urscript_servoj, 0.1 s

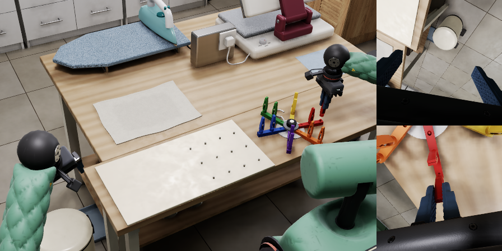R joints 101 71 -91 113 -83 97 -42, 673 -441 99, 0 0 -100, 99 -11 0, 11. L joints 128 100 -85 125 -72 103 -133, 455 566 295, 37 -16 -91, -23 94 -26, 110. Torso joints 455. Base. Camera -440 630 1214, 69 -32 -65, -40 -92 3
servoj([1.7651, 1.2460, -1.5924, 1.9698, -1.4545, 1.6937, -0.7311]) # right
rq_move(229) # right
servoj([2.2260, 1.7382, -1.4818, 2.1835, -1.2493, 1.8035, -2.3165]) # left
rq_move(0) # left
set_torso([0.455])
set_base([0.000, 0.000, 0.0000])

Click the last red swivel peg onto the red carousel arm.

servoj([1.7588, 1.2482, -1.5934, 1.9733, -1.4626, 1.6865, -0.7278]) # right
rq_move(254) # right
set_base([0.000, 0.000, 0.0001])
